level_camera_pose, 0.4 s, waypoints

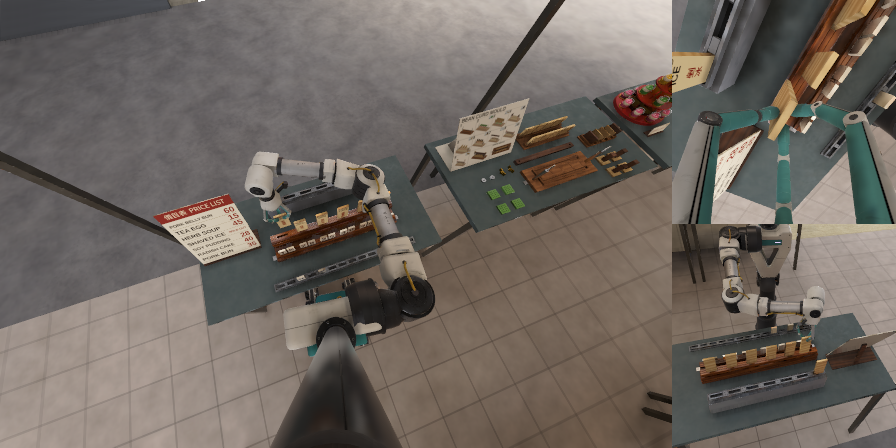R -248 913 385, 0 100 0, 33 0 -94, 16, tips 0 -13 200, 13 7 200, -13 7 200. Base. Camera 1159, 0 93 36, 100 0 0
R438728346500600500533500406016t500500500i500500500m500500500 B500500500

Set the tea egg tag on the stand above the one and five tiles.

R432736337500600499533500406001t500504499i499497500m501498500
